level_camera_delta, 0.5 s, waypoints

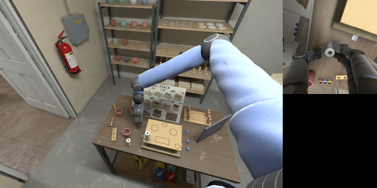R -21 836 591, 0 100 -1, -2 -1 -100, 19, tips 0 -24 177, 15 18 178, -15 16 178. Base. Camera 905, 0 69 73, 100 0 0

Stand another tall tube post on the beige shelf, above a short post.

R500500500500500500481t500516494i500490496m500490495 B500500500
